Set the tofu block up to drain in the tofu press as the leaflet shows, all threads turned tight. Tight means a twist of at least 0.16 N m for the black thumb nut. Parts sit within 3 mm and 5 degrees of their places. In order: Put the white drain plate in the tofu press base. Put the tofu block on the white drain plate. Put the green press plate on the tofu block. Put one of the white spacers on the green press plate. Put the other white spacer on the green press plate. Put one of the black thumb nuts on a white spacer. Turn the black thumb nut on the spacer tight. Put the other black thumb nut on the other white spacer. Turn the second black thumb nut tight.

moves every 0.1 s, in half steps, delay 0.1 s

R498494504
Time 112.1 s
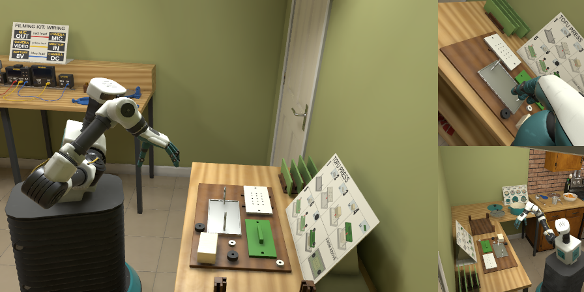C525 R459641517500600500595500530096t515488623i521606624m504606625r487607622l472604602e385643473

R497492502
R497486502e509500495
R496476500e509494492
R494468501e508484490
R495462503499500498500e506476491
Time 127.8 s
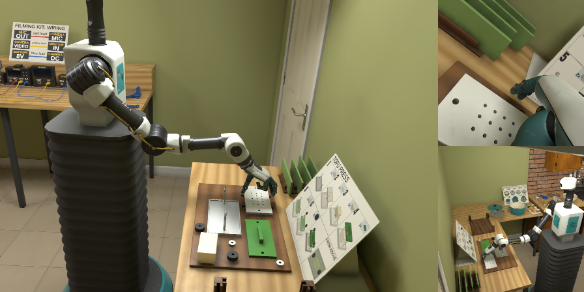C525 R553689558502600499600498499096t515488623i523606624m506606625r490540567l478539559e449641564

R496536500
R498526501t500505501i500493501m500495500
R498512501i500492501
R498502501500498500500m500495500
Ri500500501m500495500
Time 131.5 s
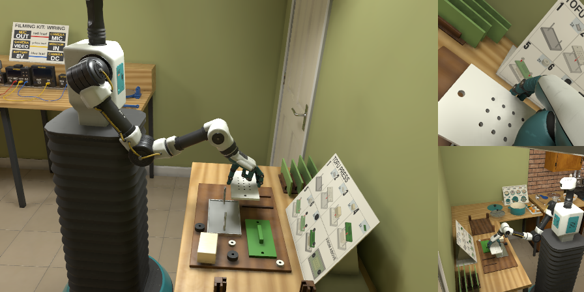C525 R534670540502600498600498500095t515491624i524601625m506602625r490542556l478542551e438651556

R437502447
R452508459
R468514475499500503500
R484510489
hold
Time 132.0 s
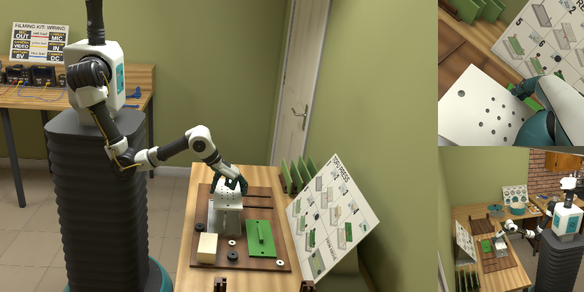C525 R520673527501600498600499500095t515491624i524601625m506602625r490542556l478542551e425657543

hold
hold
R498500501498502501500
R497504499497502499500
R496508500
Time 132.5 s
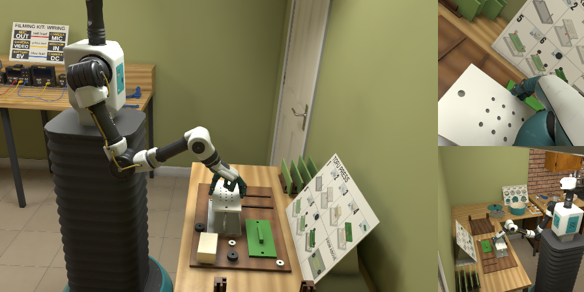C525 R520674527500600497600500499095t515491624i524601625m506602625r490542556l478542551e425658543

R497508502
R498506501
R498504501
R498504501
R499502503
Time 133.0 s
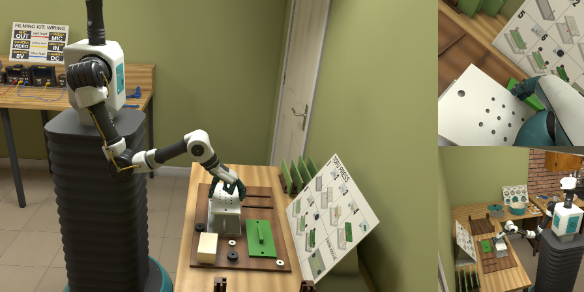C525 R519677526501600497600499499095t515491624i524601625m506602625r490542556l478542551e423658543

R499500503
hold
hold
hold
R498512501
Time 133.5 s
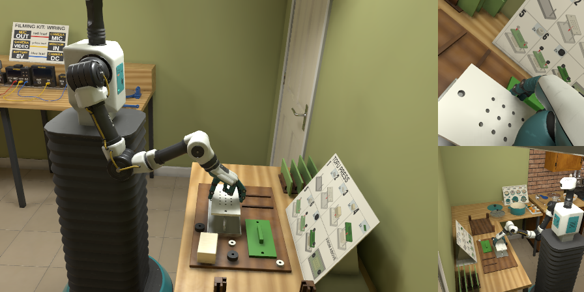C525 R520678526501600496600499499095t515491624i524601625m506602625r490542556l478542551e423658543

R498528501
R497538502
R499540503
R499542503
R499540503t502518503i499489502m500492501r500501499
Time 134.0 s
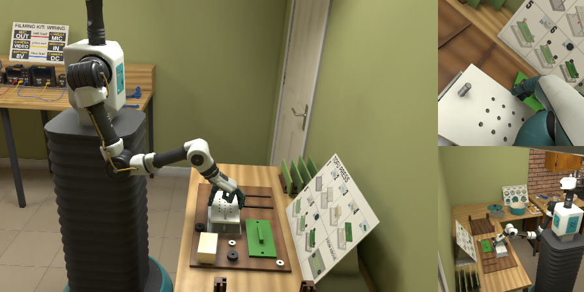C525 R520686526501600497600499499095t515491624i524601625m506602625r490542556l478542551e421659544

R498532501
R498526501t501514503i499492502m500494501r500501500
R498514501t500505501i500497501m500498500r500499500
Rt499499500i500501500m500501500
Rt499498500i500503500m500504500
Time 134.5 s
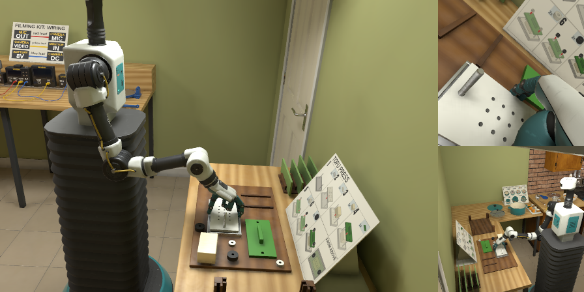C525 R520694526501600496600499499096t516490623i523602625m506602626r490542556l478542551e419660544

Rt500497499i500504499m500504500
Rt500497499
Rr500499502l500499501
Rt499500500r500499506l500499503
Rr500499504l500499503
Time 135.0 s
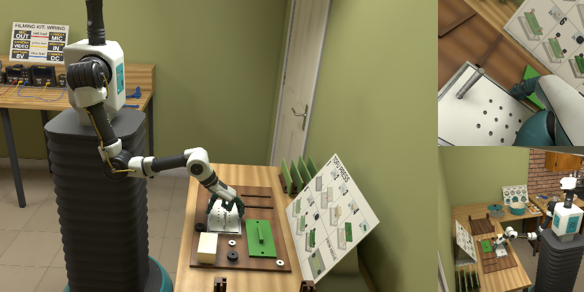C525 R520694526501600496600499499096t516486622i524606624m506606626r490541557l478541552e419660544

Rr500499503l501499505
R498486501t500513502i500485501m500489499r500500506l501499506
R498468501t500514502
R494450487500502500500t500514501i500494500m500489499
R488438465i500498500m500495500
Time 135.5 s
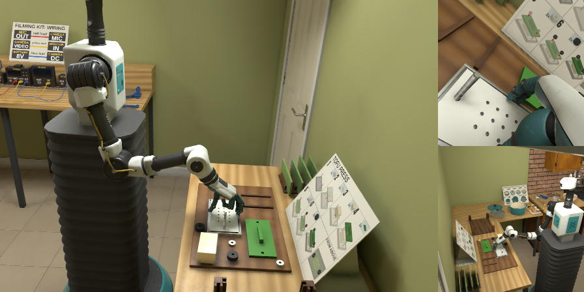C525 R519690526501600497600499499081t515497625i523592625m506595625r490540566l479539559e419660544

R481444439501502502500t500496499i500498500m500499500
R474462420503502501500t500494498i500497500m500498500
R471480410t500500499
R471490407502502499500t500509500i500497500m500495500r500500498l500500499
R470494406501504502500t500501500i500499500m500499500r500499500l500499500
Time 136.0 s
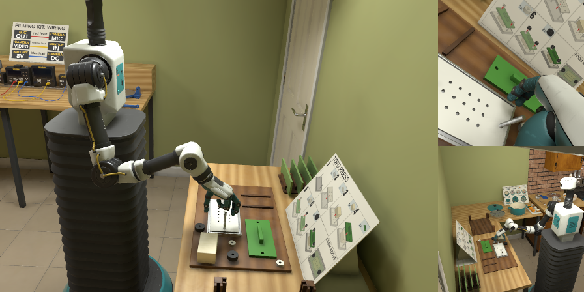C525 R514681507501600498600499497075t515500624i524591625m506591625r490541566l479539560e416657524

R471496410t500501500i500501500m500501500
R472498412502504499500t500499500r500500501
R474500415
R478506429500502500500l500501500
R484512451501502502500
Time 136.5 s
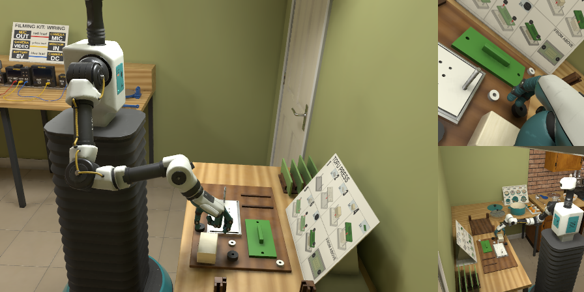C525 R506681482500600499600500494073t515503625i524591625m506591625r490540566l479539560e404644496

R490512473
R495504489
hold
hold
hold
R501498502
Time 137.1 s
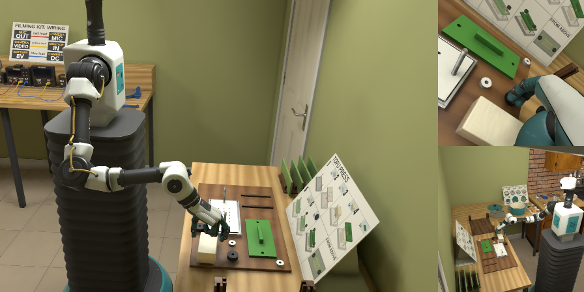C525 R505683478500600500600500493073t515503625i524591625m506591625r490540566l479539560e402642493

R501506502
R502520503
R502532503
R501540502
R499538503
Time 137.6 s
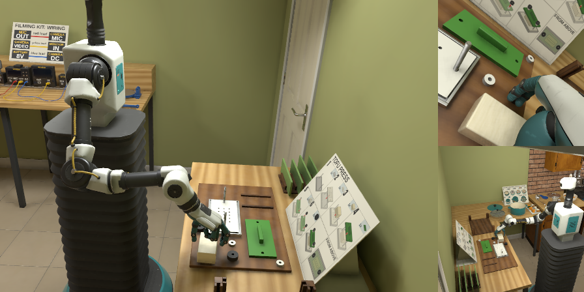C525 R506690478500600500600500493073t515503625i524591625m506591625r490540566l479539560e403645497

R499530503
R499516503t500504500i500495500m500495501
hold
Rt500504500i500495500m500495500
Rt500504500i500495500m500495500
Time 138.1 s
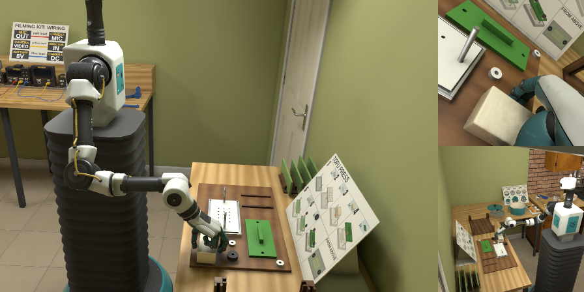C525 R506694478500600500600500493065t515506625i523586625m506587626r490540566l479539560e404646499

Ri500495500m500495500
Rt500504500i500495500m500495500
Rt500504500i500495500m500495500
Rt500504500i501500500m501500500
Rt500501500i500499500m500499500
Rt500506500i500497500m500497499r500500498l500500499
R501496502500498500500t501511499i499494500m500494499r500500497l501500497
Rt501512499i499493500m500493499
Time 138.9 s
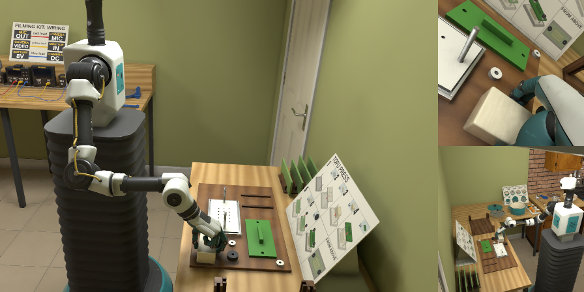C525 R506694478500600500600500494053t515512625i524580625m506580625r490540565l479539558e404646499

Rt501513498i499492499m500492498r500500497l501500497
Rt501514499m500492499r500500497
Ri500493499l500500498
Rt500513499r500500497l500500498
hold
Rr499500497l500501498
hold
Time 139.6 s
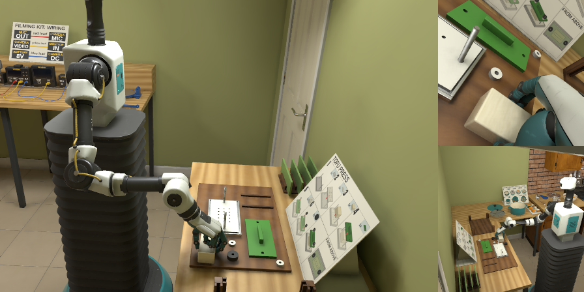C525 R506694478500600500600500494047t515515625i524577625m507577625r491540559l479540554e404646499

Rt500514498i499492499m499492498r500501498l500501498
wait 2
R499476503t501513498r499501499l500501499
R499454503
R500426504
R502408511m500494499r500502499
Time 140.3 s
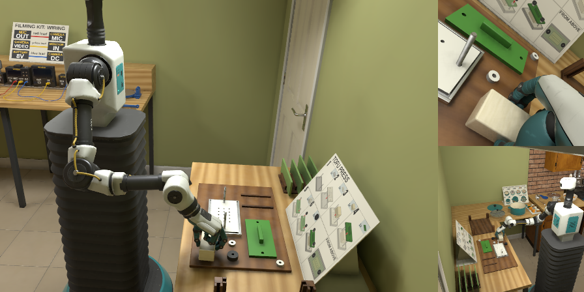C525 R506690478500600499600500494043t515517624i523575625m506575625r490541556l478542551e404645497

R507402526500498500500
R512412547500496500500
R519434570
R525456588500498500500
R529478597500496500500
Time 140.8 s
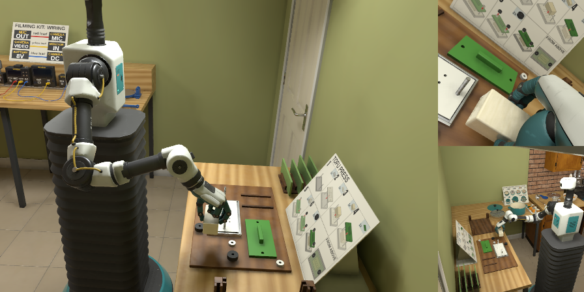C525 R508670487500600499600500496042t515517624i523575625m506575625r490543556l478542551e407642495

R530490599
R529496597
R527496598500496500500
R525498590
R521502581
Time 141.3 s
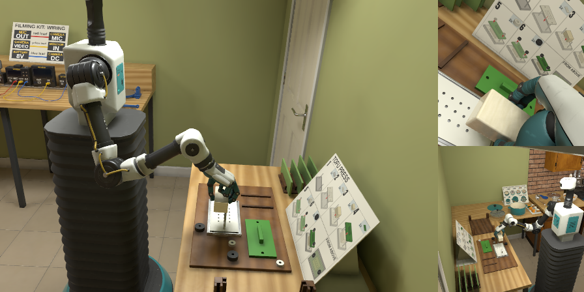C525 R516668512500600499600500498042t515517624i523575625m506574625r490543556l478542551e421655522

R517508562500498500500
R509512541
R504508521
hold
hold
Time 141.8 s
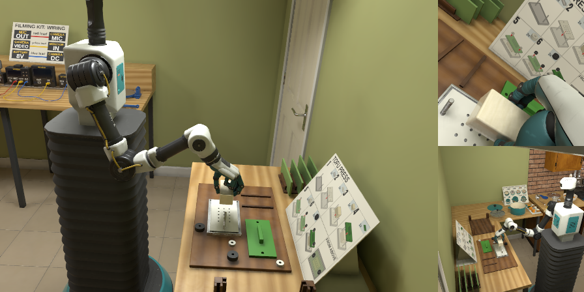C525 R520671525500600499600500500042t515517624i523575625m506574625r490543556l478542551e426657540

hold
hold
hold
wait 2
R497496502
hold
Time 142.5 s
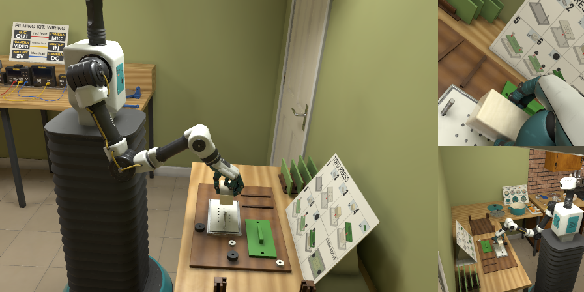C525 R520671525500600500600500500042t515517624i523574625m506574625r490543556l478542551e426657540

hold
Rt499511498i500494499
hold
R499502503
R499518503
R497534502499498503500
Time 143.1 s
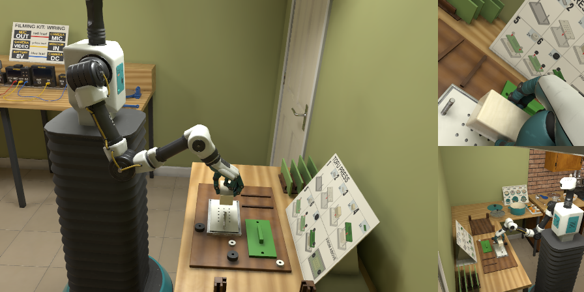C525 R520671525500600500600500500042t514517624i524574625m506574625r490543556l478542551e426657540

R497546502
R497550502500498500500t502511498
R497552502
R498542501
R497532502
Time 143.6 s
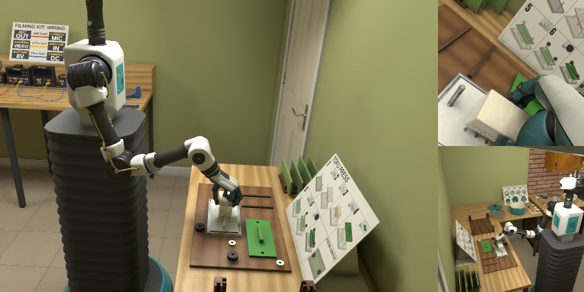C525 R520684525499600500600501501042t515517624i524574625m506574625r490543556l478542551e422658540

R499520503
R499510503
R499502503t500506499i500497499m500497499
Rt499500500i500500501m500500501
Rt500498500i500502500m500502500
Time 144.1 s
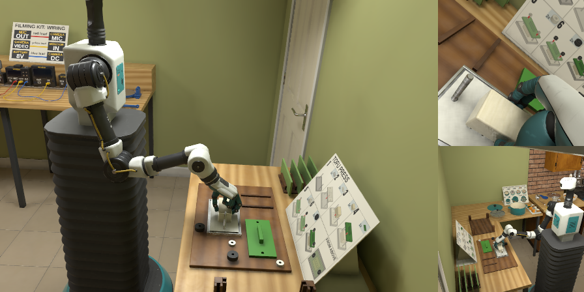C525 R520690525499600500600501501042t515517624i524574625m506574625r490543556l478542551e420659541

Rt500496500i500504500m500504500
Rt500491500i500511499m500512499r500499502l500499501
R498498501t500488500i500512500m500513500r500496503l501497503
Rt500493500m500509500r500499505l501498505
Rm500503500r500499504
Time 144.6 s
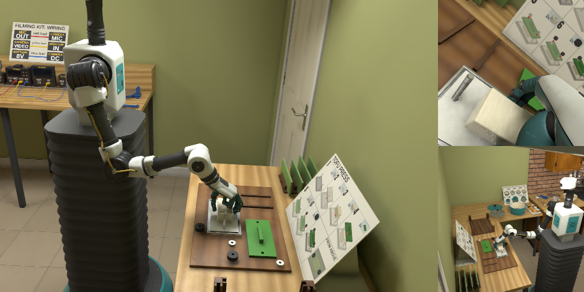C525 R520690525499600500600501501063t515508624i524585625m506586625r490541557l478540552e420659541

Rr500501505l500500502
Rl500500502
Rr500500503
Rr500500502l500500502
hold
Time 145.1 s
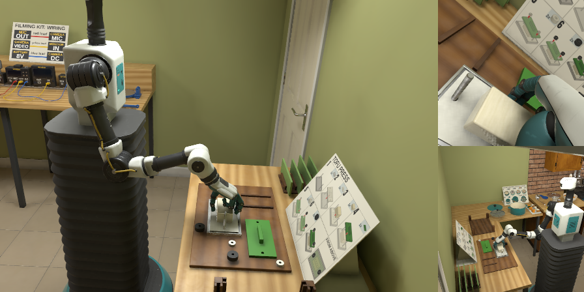C525 R520690525499600500600501501069t515505624i524588625m506589625r490541565l478539558e420659541

R499494503r500499501l500500502
R499478503r500499501
R501458502t500507500i500494500m500494500l501500501
R509436492t500514500i500488500m500488500
R523426481i500488500m500488500
R545440463t500498500i500488500m500488500
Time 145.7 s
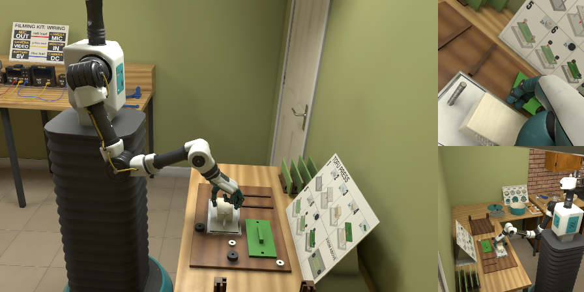C525 R520683525499600500600501501056t515511624i524582625m506583625r490540566l479539559e423658540

R564466447t501500500i500499500m500499500
R573488439t501506500i500498500m500498499r500500499l500500499
R575494438t500511500i500495500m500495500r500501500l500500501
R575498438t500509500i500495500m500495500r500500501l500500501
R570502438499502498500t500504500i500496500m500496500r500500501
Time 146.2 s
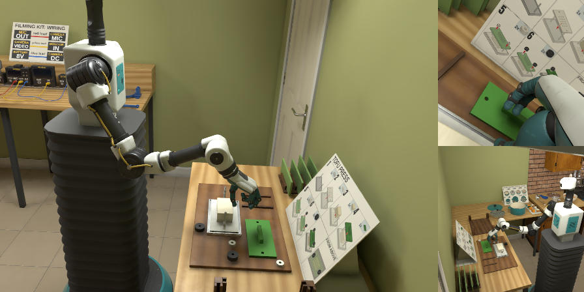C525 R536675511499600500600501501037t515520624i524573625m506573625r490540565l479539559e439648530

R559522450t500501500m500499500
R543542462t500505499i499496499m500497499r500500498l500500498
R523550481t500501500i500499500m500499500r500500499l500500499
R507542493498500497500t500506499i500497499m500497499r500500498l500500499
R499524503t500499501i500501501m500500501r500500501l500500501
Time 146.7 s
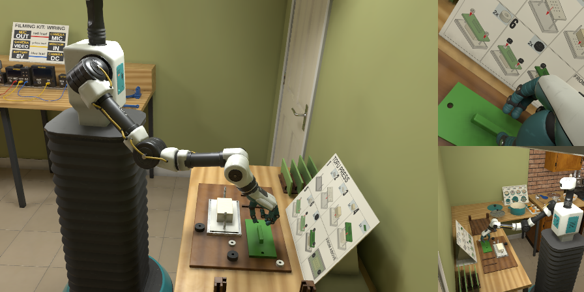C525 R550682499498600500600502501026t515527624i523567625m506568625r490540565l478539559e452636526

Ri500501500
R498498504
Rt500499500
hold
R498508501
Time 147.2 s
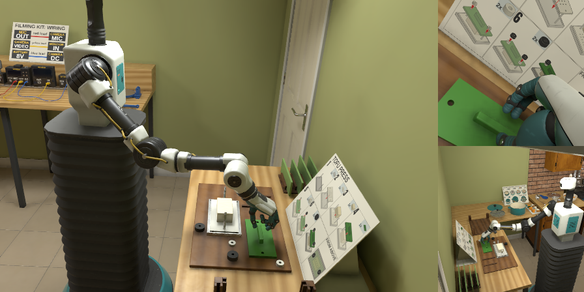C525 R550686499500600500600500501027t515526625i524568625m506568626r490540566l478539560e452636526

R498528501
R497538502502500499500
R497534502
R497524502t500505500i500496501m500494500
hold
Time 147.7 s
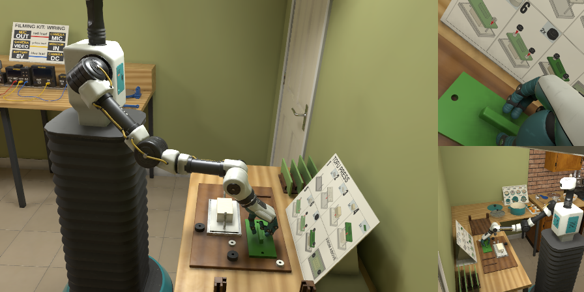C525 R550693499500600500600500501027t515526624i524568625m506568626r490540566l478539560e453636527

Rt500505500i500495500m500494499
Rt500505500i500493500m500494500
Rt500505500i500493500m500494500
Rt500505500i500494500m500498500
Rt500500499i500494499m500501499
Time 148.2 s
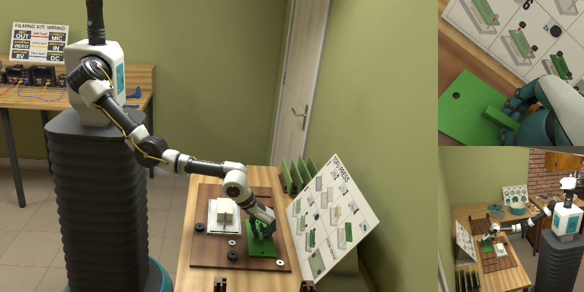C525 R550695499500600500600500501012t515532625i524560626m506559626r490540566l478539560e453635527

Rt500507498i499495498m500496498r500500499l501500499
Rt501514495i498493497m500492497r500500497l501500497
R497496502t502520494i498492497m500491497
R497478502t502519494r500500497l501500497
R497454502t502518494r500500497l501500497
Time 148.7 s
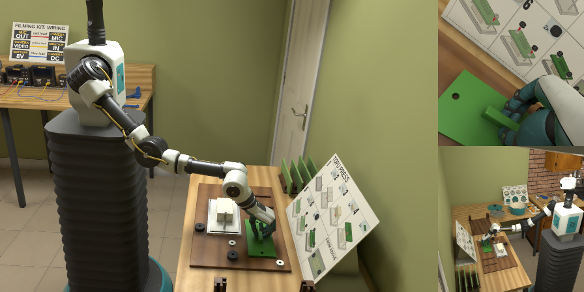C525 R550695499500600500600500501009t515534624i524558626m507558625r490540563l479539557e453636527

R498422504i498491496m499491496r500500497
R493402507r500500497l500500498
R479400520r500500497l500500498
R462410533
R442434552i499491497r500501498l500501498
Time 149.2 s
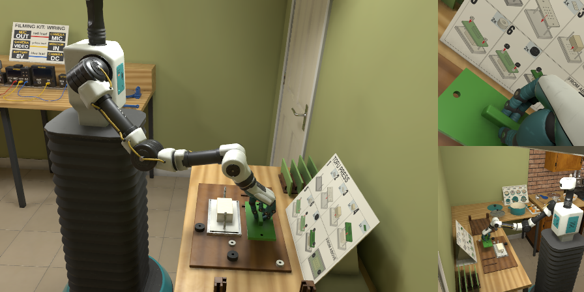C525 R546673502500600500600500500009t515534624i523558625m507558626r491540559l479539553e448640526

R428456563
R422480571
R421492570500502500500t501517494r499501499l500501499
R424500568
R432502561
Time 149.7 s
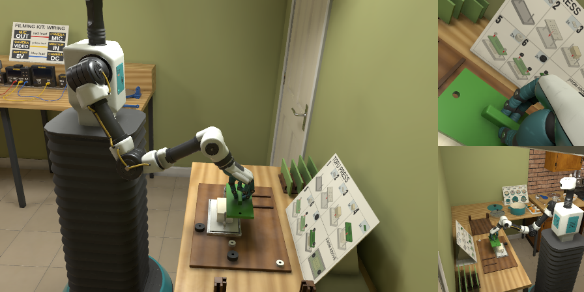C525 R529668517501600500600499500009t515534624i524558625m507558626r490541557l479541551e435651531

R448510546r500501499l500501500
R468514532
R483510518
hold
hold
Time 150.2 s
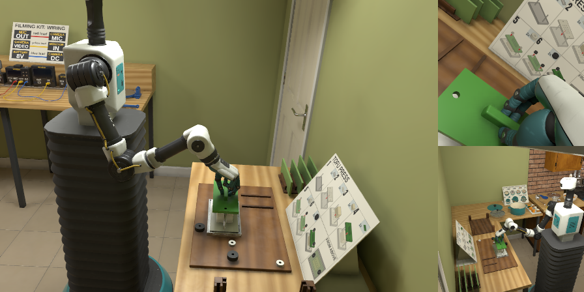C525 R519671525501600500600499500009t515534624i524558625m507558626r490542556l478542551e425657539

hold
R499496503497500499500
R499498506494498499500
R499502506496498498500
R498504504
R498506501t502517494m499490495r500501499
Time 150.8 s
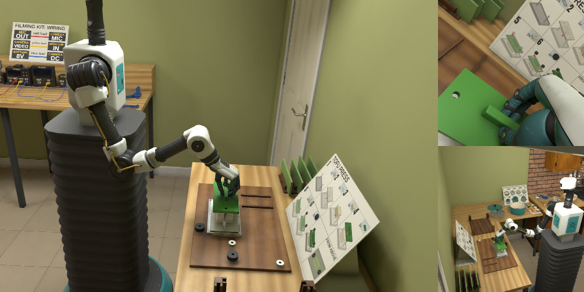C525 R520672526501600498600499500009t515534624i524558625m507558626r490542556l478542551e425657541

R498506501
R498504501
R499502503
hold
hold
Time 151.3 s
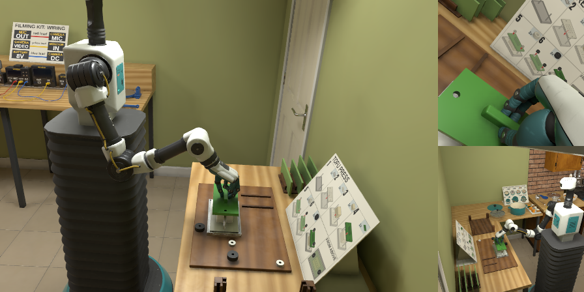C525 R520674525502600498600498500009t516534624i524558625m506558625r490543556l478542551e424658541

hold
R498508501
R498522501
R497524502
R498518504t501513496i499494498m499493496
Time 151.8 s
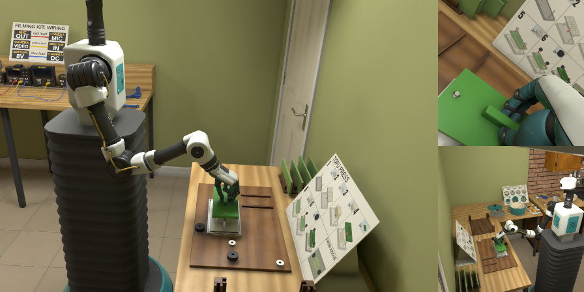C525 R520677525502600498600498501009t516534624i524558625m506558625r490543556l478542551e423658541

R498510504t500504499i500498500m500497499
Rt500499500i500501500m500501500
Rt500497500i500503500m500503500
Rt500495500i500505500m500505500
Rt500492500i500509500m500509500r500498504l501498502
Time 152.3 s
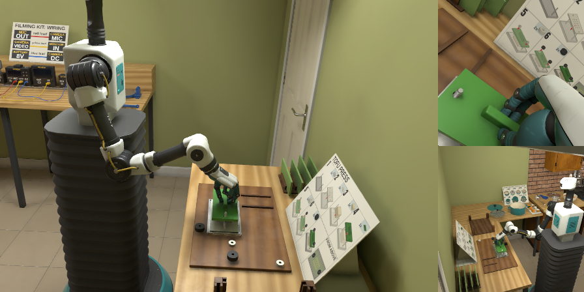C525 R519680526502600498600498500014t515531625i524560626m506560625r490543556l478542551e422658541

Rt500495500i499507500m500507500r500499503l500499503
Rr500498507l500498505
Ri500501500r500499504
R499486498
R500468493t500501500r500500502l501500502
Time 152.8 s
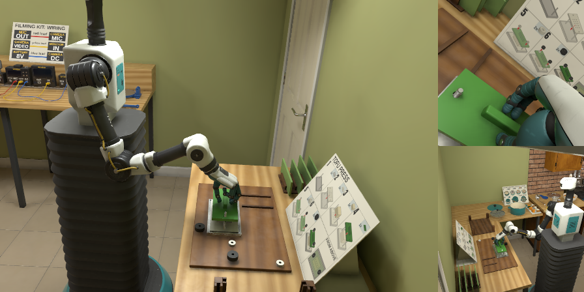C525 R519679525502600498600498500027t515525625i524568626m506568625r490540562l478539556e422658541

R506454471
R510454440r500500502l500500502
R512466413r500500502l500500502
R514482400r500500502
R515492397
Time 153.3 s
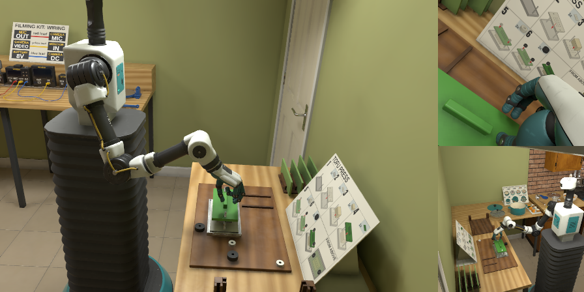C525 R522671508501600498600499501026t515526625i524568626m506568625r490540565l478539559e425653523

R516496399
R516494399
R516496399
R515498397
R515502397
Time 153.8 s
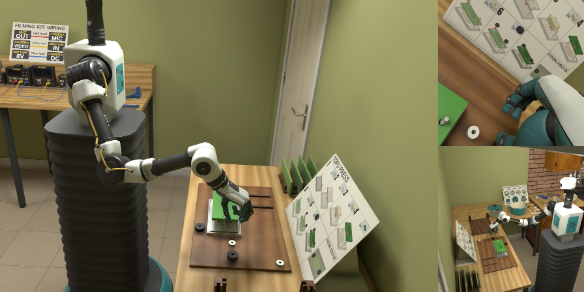C525 R527671481501600498600499501026t515526625i524568626m506568625r490540566l479539560e428642504

R513510410
R509524434
R503524463
R501512486
hold
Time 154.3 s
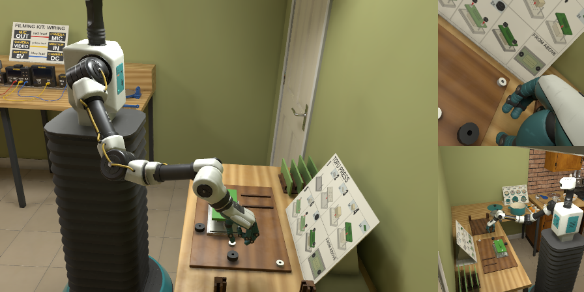C525 R529676466501600498600499501026t515526625i524568626m506568625r490540566l479539560e433636500

hold
hold
hold
B499496504
B499488512
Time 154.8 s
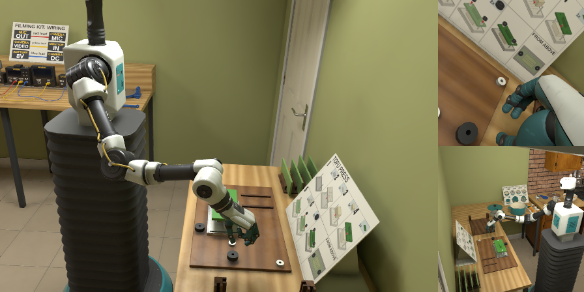C525 R529676466502600498600498501026t515526625i524568626m506568625r490540566l479539560e433636500

B498479520
B498472526
B497465533
B497461537
B497458541
